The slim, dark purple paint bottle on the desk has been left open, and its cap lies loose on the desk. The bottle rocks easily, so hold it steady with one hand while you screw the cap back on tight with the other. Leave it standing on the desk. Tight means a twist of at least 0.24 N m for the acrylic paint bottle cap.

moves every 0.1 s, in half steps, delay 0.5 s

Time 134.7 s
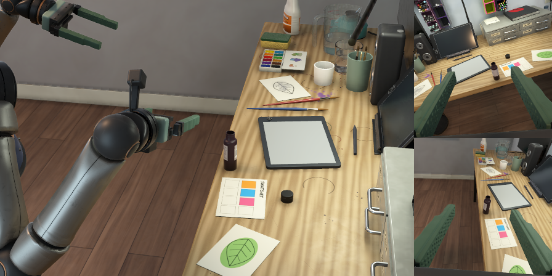C530 R481636508528535589595501470080e419671445 L439631596593527474469515406080e337666627

hold
R500504500 L500504500
R500514500e500516500 L500516500e500516500
R500530500e502530500 L500530500e502530501
R500542500e500542500 L500542500e500540500
R500550500e495546503 L500550500e493546498
R500550500e494544501 L500550500e495546497
R500546500e496542501 L500546500e498544499
R500540500e500540500 L500540500e500540500
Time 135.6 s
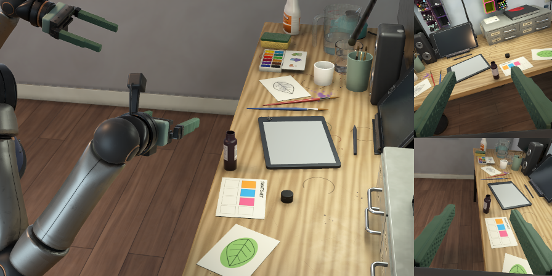C530 R481640508528535589595501470080e419674446 L439634596593527474469515406080e336669627

R500540500e500540500 L500540500e500540500
R500538500e502540500 L500538500e502540500
R500540500e502540500 L500538500e502540501
R500540500e502540500 L500540500e500540502
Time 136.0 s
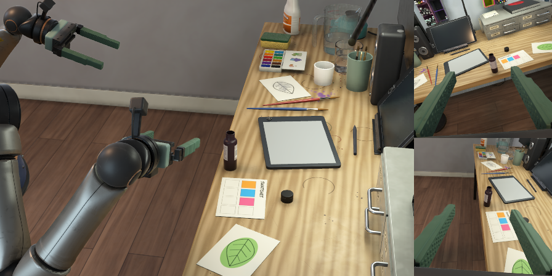C530 R481651508528535589595501470080e418684446 L439645596593527474469515406080e335679626

R500538500e502540500 L500538500e502540501
R500532500e507538496 L500532500e507538502
R500516500e509522496 L500516500e509524504
hold
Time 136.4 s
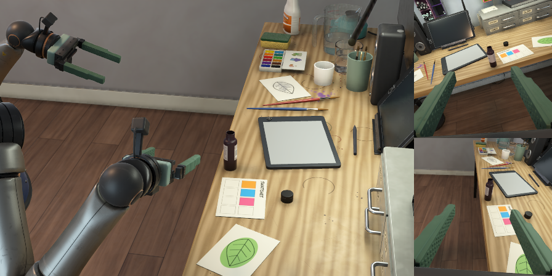C530 R481660508528535589595501470080e418693446 L439654596593527474469515406080e335688626

hold
hold
hold
hold
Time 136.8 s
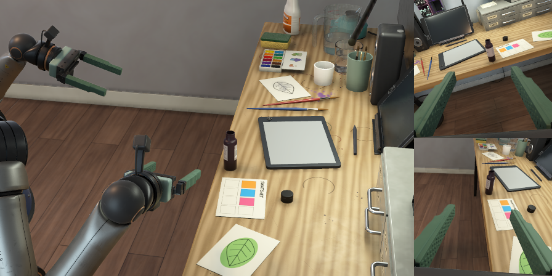C530 R481666508528535589595501470080e419701445 L439661596593527474469515406080e337696627

R508504506499504502500 L511506495
R518508514495508505495 L526512489499500502500
R533514525492516508500 L547520482497498505500
R546520534488522511495 L564528476495498505500
R553526540486526512500 L575536471495498505500
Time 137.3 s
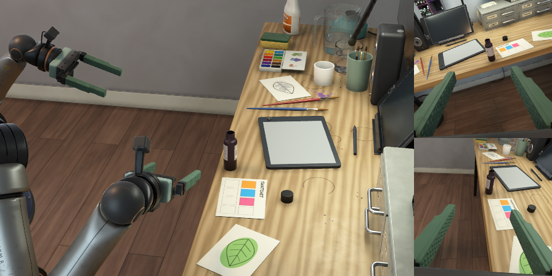C530 R481666508528535589595501470080e419700445 L439661596593527474469515406080e337696627

R558528543485530512496 L583540469495496505500
R562530542485532514500 L585540468495496505500
R564530540487534514496 L585542468495496505500
R564532540486534512500 L583544471495496505500
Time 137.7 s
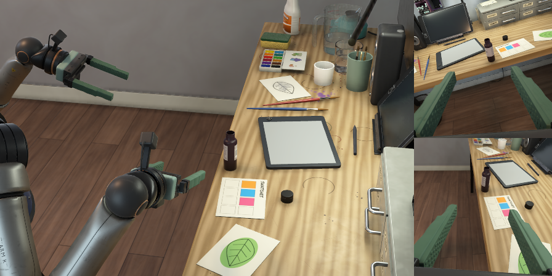C530 R487669512534541585592504461071e424698443 L447664593592529474470513406080e345697623

R561534538488534511495 L581544471493496506500
R563536536488534509500 L580546474494496508500
R564536533488534509500 L574544475495498505500
R565536529489536507500 L565540479497498505500
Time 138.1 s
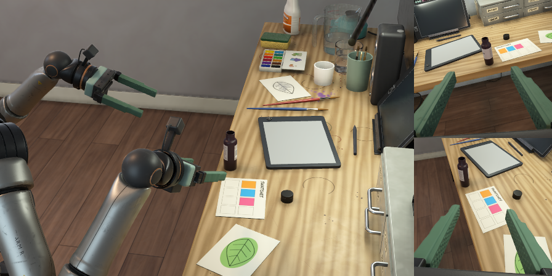C530 R500675522547554570580507441063e437689441 L466673586591532475471508405080e359698614

R560536524491534506500 L554536484497498505500
R551532520491528504500 L537524491
R541528516493524504500 L521516495498498500500e511492495
R527520510496516501500 L510508499e505494503
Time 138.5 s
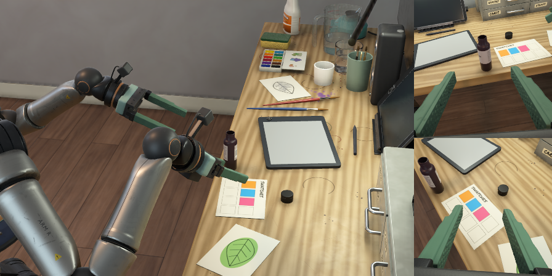C530 R514683530558564550562505422058e452679447 L483682579590536476473503404080e370696606

R516512506498510500500
R507506502
hold
hold
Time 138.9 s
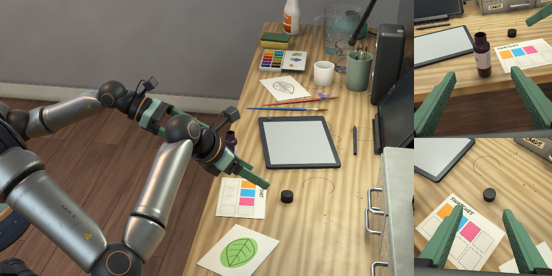C530 R526690535565570531542501409058e460681460 L494689576590538476474501403080e375693602

hold
R511508501500500500496 L511504495500500500495
R521520503500500500490 L523506492500500500485
R531530509 L538510488
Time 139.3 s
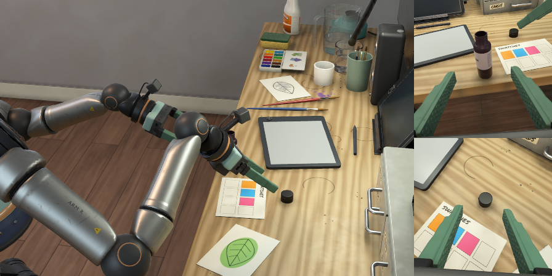C530 R529692536566571525536500407058e461682463 L495690576590537477475500403080e375693603

R538536511 L548516486500500500486
R538536511 L551518483e537466484
R531532509 L548516486498500500497e535460493
R522524507 L545514489e533458494
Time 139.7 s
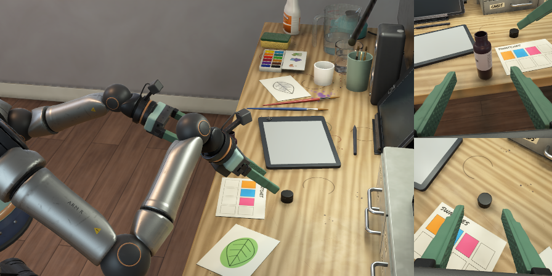C530 R531695536566571525536500407048e461682464 L497690575590537477475500403069e377692602

R514514505498502500497 L537514491e529462493
R505506503 L527510493e520470491
R500500502500500500500 L516506496
R500500500 L508504498
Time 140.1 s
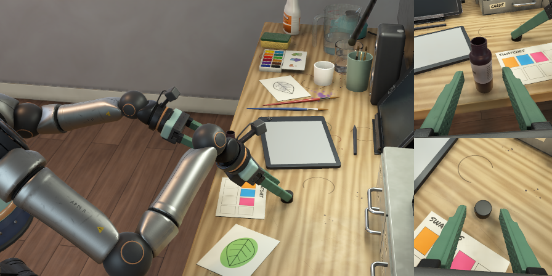C530 R539702538566571525536500407048e461684468 L508694572590538476475500403053e385685598

hold
hold
R500500500500500500474 L500500500500500500468
hold
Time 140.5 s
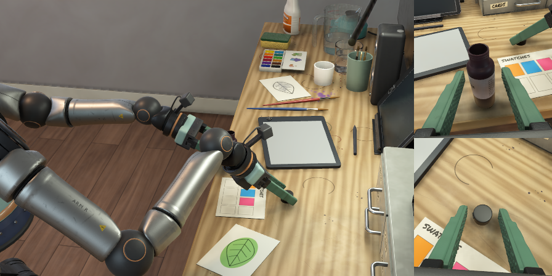C530 R541704539566571525535500406045e462684470 L514696571590538476475499403053e390678596

hold
hold
hold
hold
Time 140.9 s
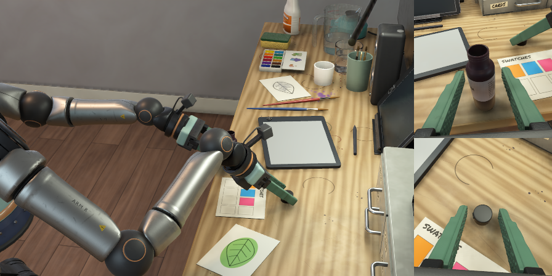C530 R541704539566571525535500406039e462684470 L515697570590537476475499403053e390678596

hold
hold
R498484500500496500500 L498500500500500500490
R497462503500490500500
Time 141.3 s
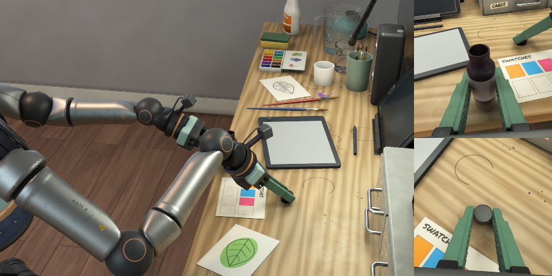C530 R541704539566571525535500406026e462684470 L515697570590537476475499403029e390678596

R492436508499482502500
R482418519499476502500
R469414533499472502500
R456418546499470502500
R443432560500470500500
R435452570500470500500e512494538
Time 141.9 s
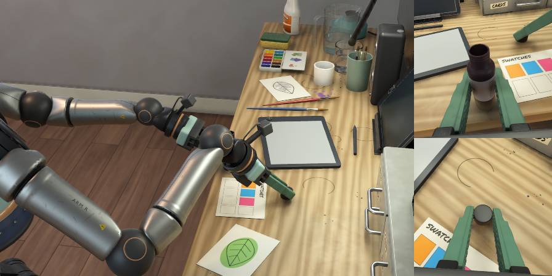C530 R540699540564571528540500408026e464681469 L514697571590537476475499403028e390678596

R430472573500470500500e506504542
R430486573502472500500
R435498568504474499500
R445504559502478500500
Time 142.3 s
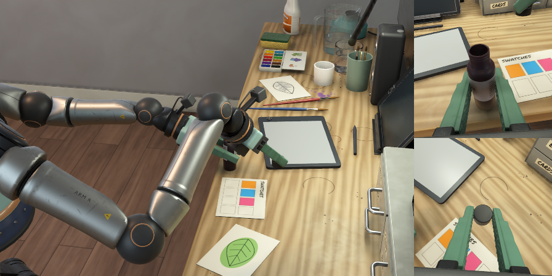C530 R532680548556573540559500419026e468675473 L514697571590537476475499403028e390678596

R461508541502484500500
R475506525502490500500
R488504511
hold
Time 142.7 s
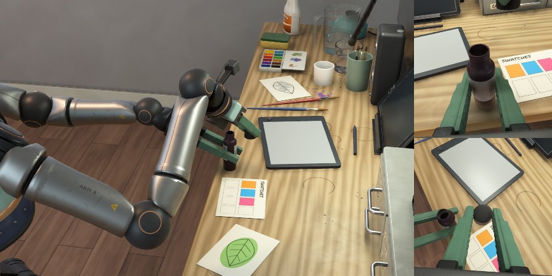C530 R517675564546572552575500434026e469676481 L514697571590537476475499403028e390678596

hold
hold
R500504502
R500508502
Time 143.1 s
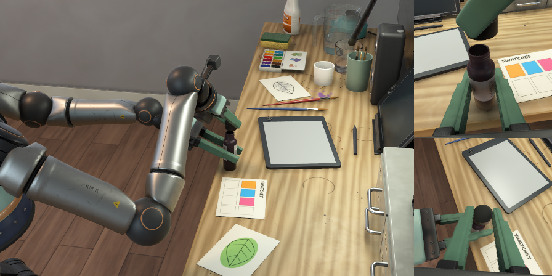C530 R510676572541571557581500442026e469677484 L514697571590538476475499403028e390678596

R500512502
R502516501
R502518500
R500516500
R500514500
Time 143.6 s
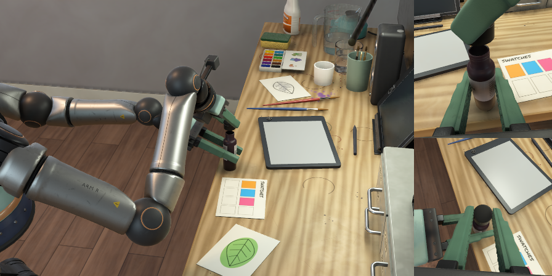C530 R510677572541571558581500442026e469678484 L514697571590537476475499403028e390678596

R500514500
R500510500
R500508500500500500519
hold
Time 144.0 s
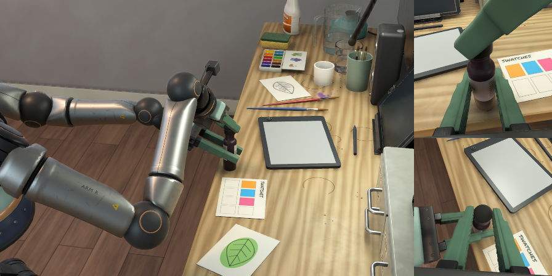C530 R510680573541571558581500442026e468679483 L514697571590538476475499403028e390678596

hold
hold
hold
hold
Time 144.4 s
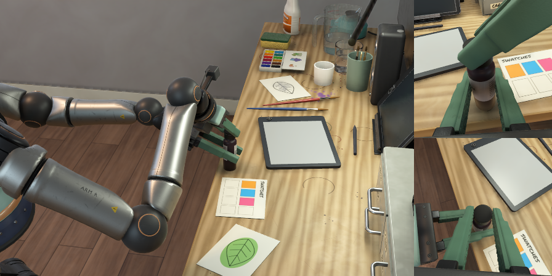C530 R510683573541571557581500442027e467680482 L514697571590537476475499403028e390678596

R500500500498500500500
R500500500489500507500
R500498500479500514500
R500498500469500522500
R501502498458498529500
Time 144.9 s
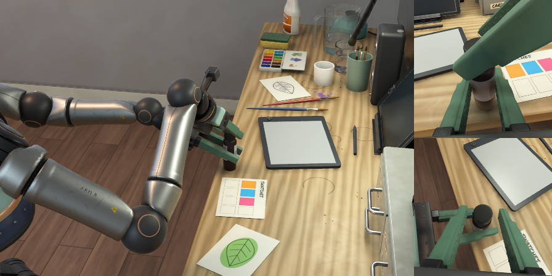C530 R510683573541571557581500442045e467680482 L514697571590537476475499403028e390678596

R500504498452488529500
R498502499451474527500e517412568
R497504497452454522500e514398556
R500504494455438518500e502402557
